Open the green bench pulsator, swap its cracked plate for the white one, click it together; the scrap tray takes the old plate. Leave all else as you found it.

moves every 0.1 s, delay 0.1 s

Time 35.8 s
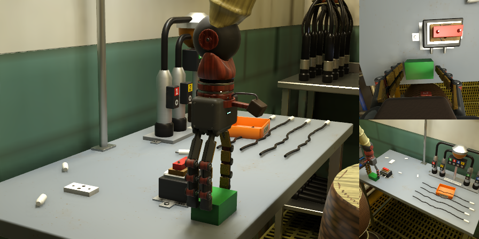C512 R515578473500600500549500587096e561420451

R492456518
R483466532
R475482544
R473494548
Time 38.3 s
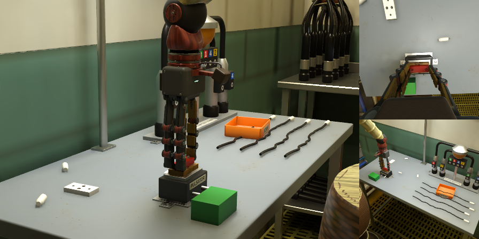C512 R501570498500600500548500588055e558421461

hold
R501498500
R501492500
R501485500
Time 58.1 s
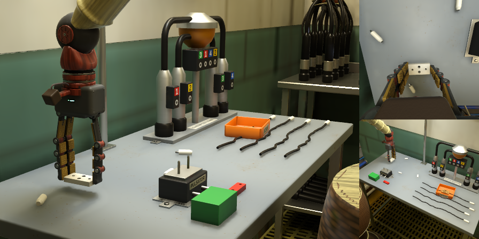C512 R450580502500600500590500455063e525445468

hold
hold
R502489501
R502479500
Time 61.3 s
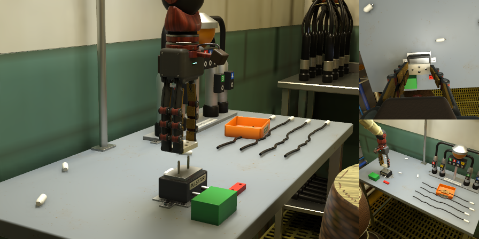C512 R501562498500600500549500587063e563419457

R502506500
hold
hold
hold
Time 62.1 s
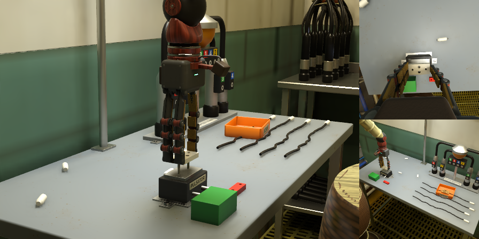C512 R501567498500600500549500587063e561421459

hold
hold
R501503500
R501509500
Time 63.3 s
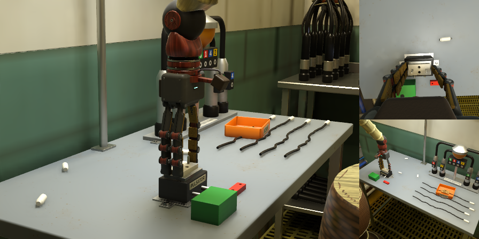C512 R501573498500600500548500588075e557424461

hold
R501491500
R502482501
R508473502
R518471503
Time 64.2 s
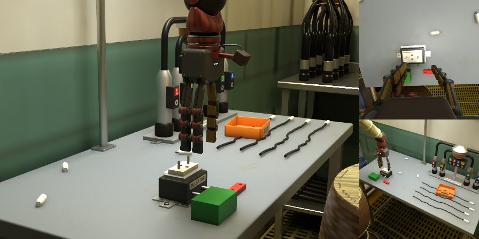C512 R513562500500600500548500588075e570417456

R535522508
R522534504
R510535501
R504527500
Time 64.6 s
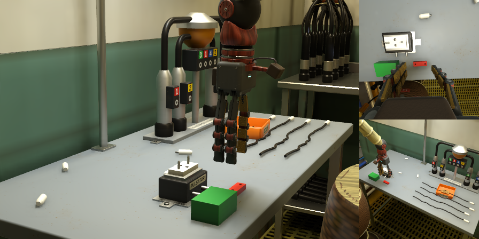C512 R527570503500600499548501588075e573418459

R502517500
R502511499
R501505499
hold
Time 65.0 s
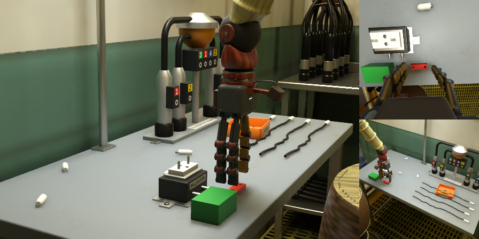C512 R528580503500600500548500588075e568422464

hold
R501499500
hold
hold
R501499499
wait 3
R501504500
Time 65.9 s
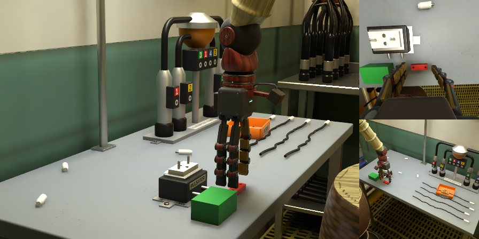C512 R528580503500600500548500588075e568423464

R502510499500500500484
R502512499
R502510499
R502506499
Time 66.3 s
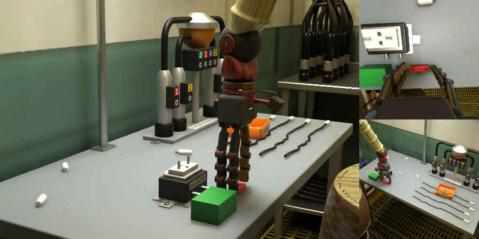C512 R528585503501600500548500588075e566425466

hold
hold
R501498500500500501486
hold
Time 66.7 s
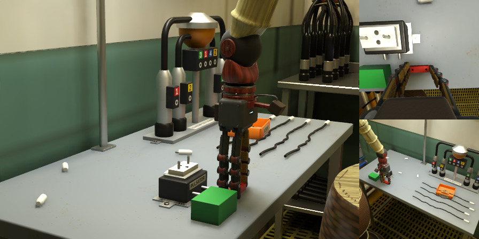C512 R529586503500600500548500588058e565425467

hold
hold
hold
hold
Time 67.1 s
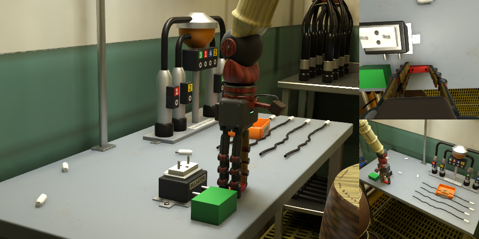C512 R529586503500600500548500588055e565425467

R501498499
R501493500
R501487500
R501484500
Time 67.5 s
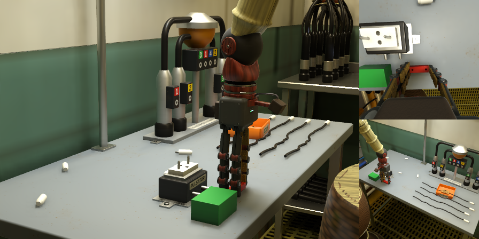C512 R529584503500600500548500588055e566425467

R501484500
R500489500
hold
hold
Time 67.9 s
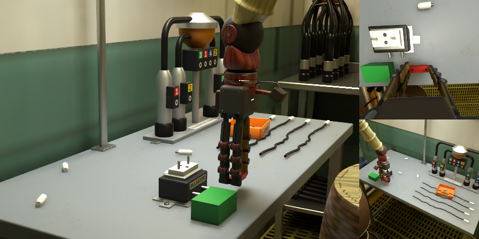C512 R529579503500600500548500588055e569422463

hold
R501490500
R501479500
R500465499
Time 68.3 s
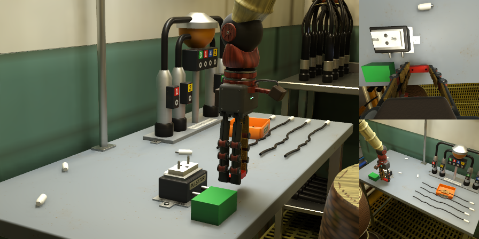C512 R528577503500600500548500588055e569422463

R495457498
R481460496
R465470493
R452484491
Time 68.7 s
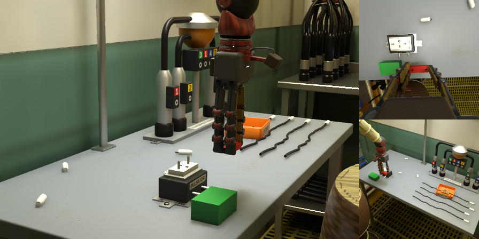C512 R523562502499600500548500588055e576416454

R449495490
R458504491
R470509493
R485512496500501501500
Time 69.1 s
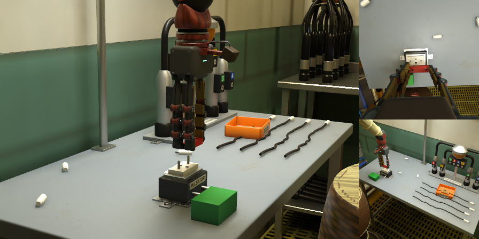C512 R504561498501600500548500588055e567418456

R496512498
R502507500
hold
hold
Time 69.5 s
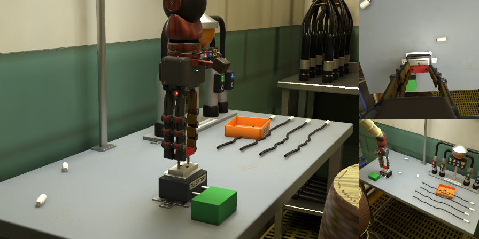C512 R501565498500600500549500587055e562420458

R501499500
hold
R501504500
R501507500
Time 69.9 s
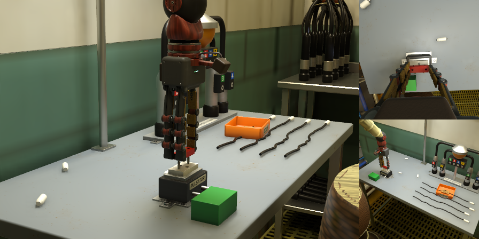C512 R501565498500600500549500587055e562420458

R501506500
hold
hold
hold
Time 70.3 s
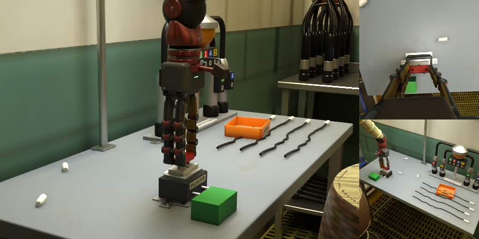C512 R501568498500600500549500587055e560421459

hold
R501505500
R502510500500500500512
R502508500
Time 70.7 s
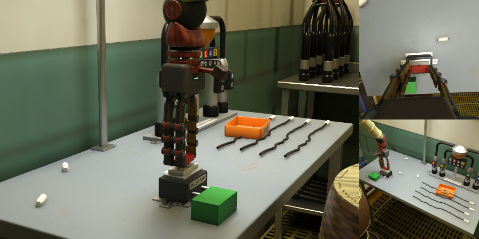C512 R501569498500600500549500587055e560422459

hold
hold
hold
hold
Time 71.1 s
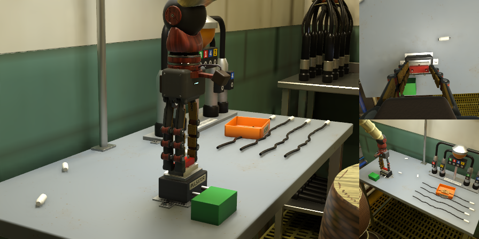C512 R501571498500600500549500587066e559423460

hold
hold
hold
R501490500500500500535
R502481498
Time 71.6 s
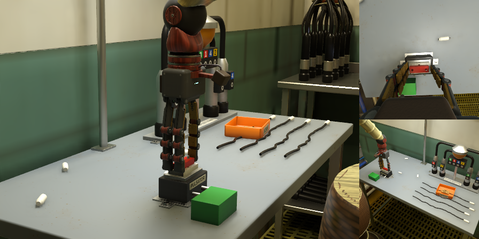C512 R501571498500600500549500587067e559423460

R508477488
R516479474
R523486462
R526495457
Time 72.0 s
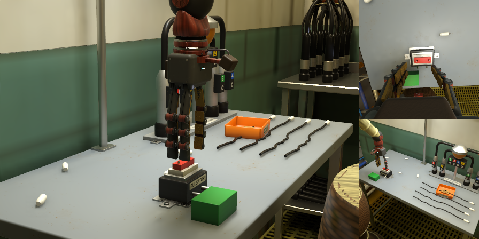C512 R505562490500600501549499587076e566418454

R525509458499499500500
R521519465
R513526479
R506526493
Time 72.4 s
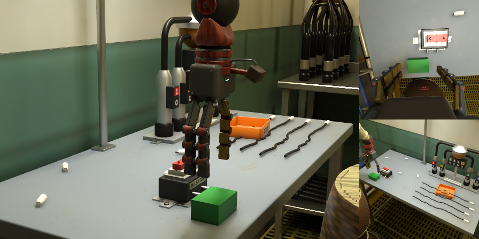C512 R514567474500600501548499588102e573416446

R502521500
R502514501
R502506500
hold
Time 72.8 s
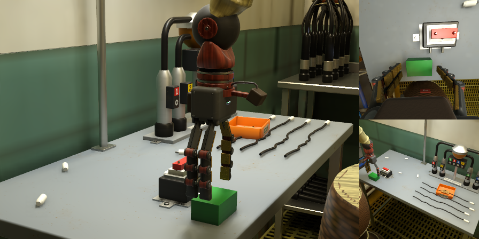C512 R515576473500600500548500588102e567419449

hold
hold
R501504500
R502509500
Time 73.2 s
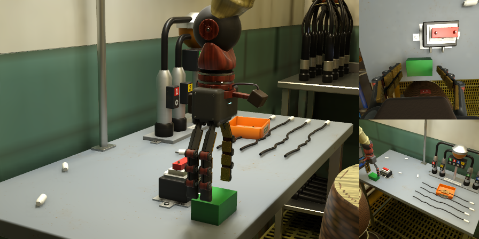C512 R515576473500600500548500588102e566419449

R502513500
R502514500500501500484
R503513500
R503511500
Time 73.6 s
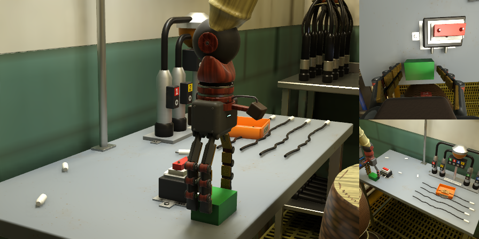C512 R515582473501600500549500587102e562422451

R502506500
hold
R501498500
R502498500500500501484
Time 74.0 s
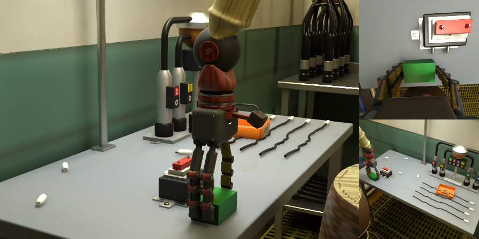C512 R515585473500600500549500587086e560424452

hold
hold
hold
hold
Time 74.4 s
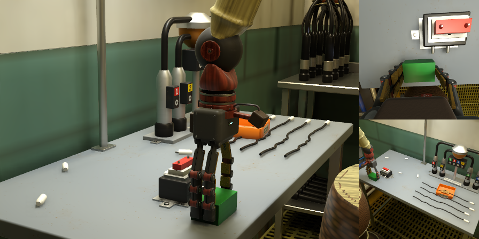C512 R515585473500600500549500587082e560423452

hold
R501498500
R501493500
R501487500
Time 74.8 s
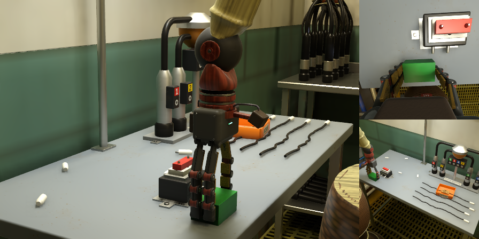C512 R515585473500600500549500587082e560423452

R501483501
R502484500
R501490501
hold
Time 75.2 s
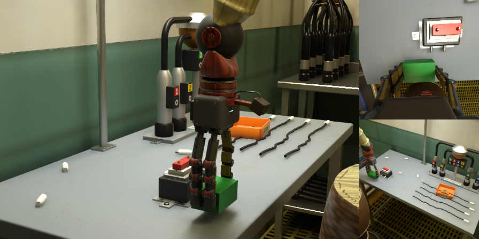C512 R515579473499600500549500587082e565421450

hold
R501498500
R501496500
R501489500
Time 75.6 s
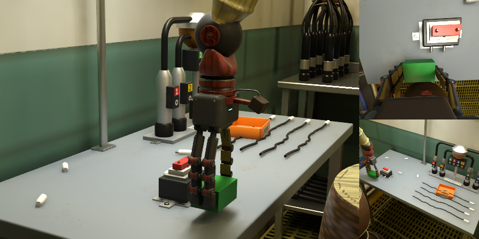C512 R515578473500600500549500587082e565420450

R501479501
R499466504
R496458510
R487466525
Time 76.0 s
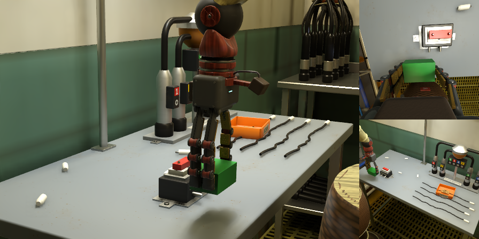C512 R514568474499600500549500587082e571417447

R479479539500500499500
R473492548
R473500547
R482511534
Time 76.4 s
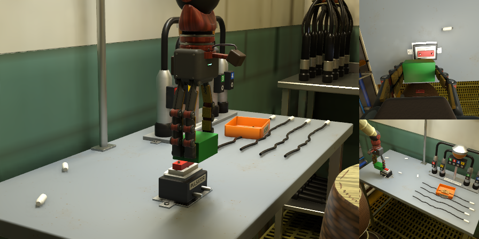C512 R505561490501600499549501587082e569417451

R492519519
R499520507
R501514501
R501507499
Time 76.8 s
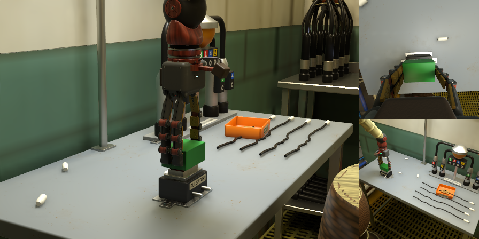C512 R501568498500600500549500587082e560421459

hold
hold
hold
R501503500
R501507500
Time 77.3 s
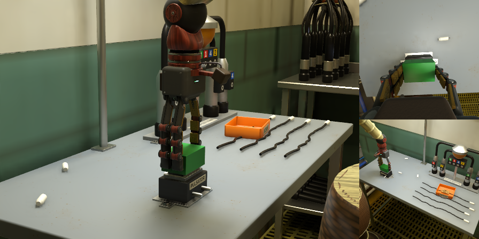C512 R501570498500600500549500587082e559422460

R501509500
R501509501
R502509500
R501511500
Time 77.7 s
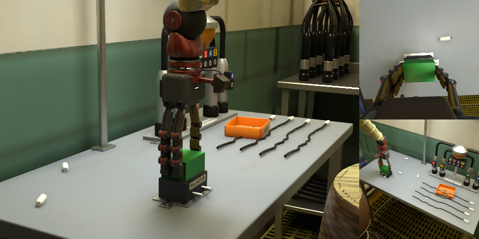C512 R501573498500600500549500587082e557424461

R501511500
hold
hold
R502506500
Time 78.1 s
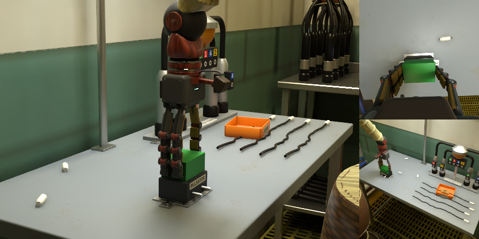C512 R501574498500600500549500587082e556424461

R502503500
R502499500
R502496500
hold
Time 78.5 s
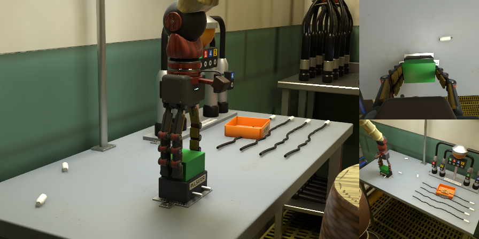C512 R501574498500600500549500587082e557424461

hold
R502495500500500500518
hold
hold
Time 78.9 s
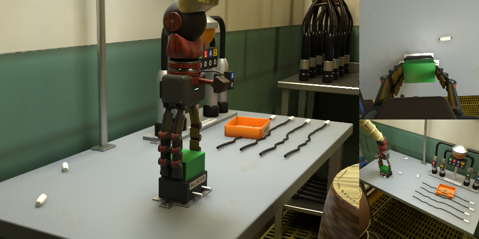C512 R501574498500600500549500587082e557424461

hold
hold
hold
R500500500
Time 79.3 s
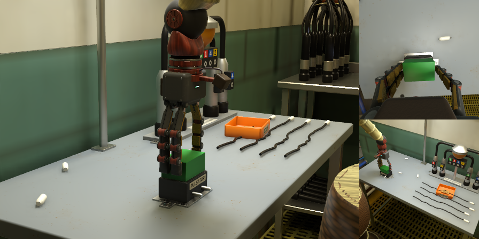C512 R502572498500600500549500587099e558423460

hold
R501498500
R502492500
R502484500
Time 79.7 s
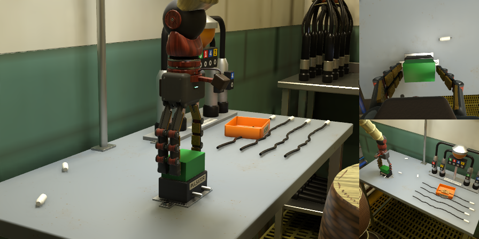C512 R501572498500600500549500587100e558423461

R502473500
R502464499
R504458497
R506455495
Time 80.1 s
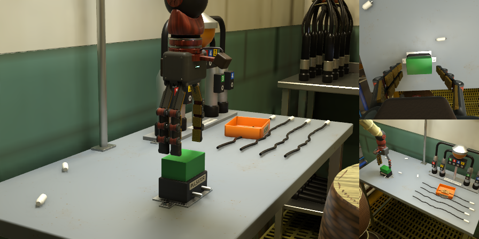C512 R502561497500600500549500587100e563419457

R507457493
R506461494
R505471495
R504480497
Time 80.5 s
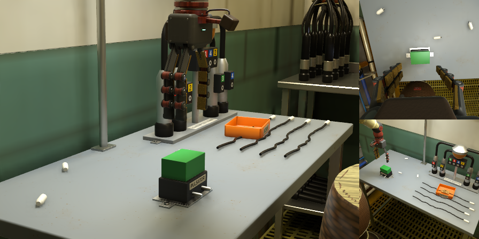C512 R504544495500600501549500587100e574413449

R503490498
hold
hold
hold
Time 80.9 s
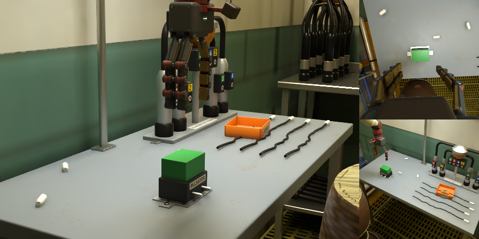C512 R504540494500600500549500587100e577412447

hold
hold
hold
hold
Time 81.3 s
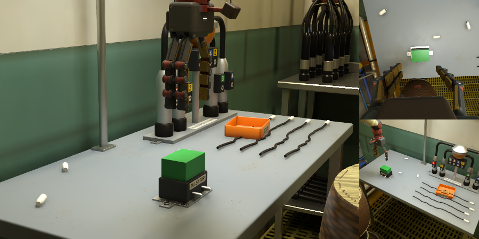C512 R505540494500600500549500587100e577412447

hold
hold
hold
hold
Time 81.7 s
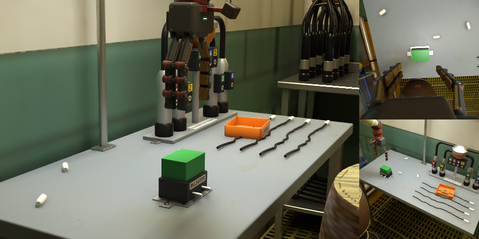C512 R504540494500600500549500587100e577412447

done
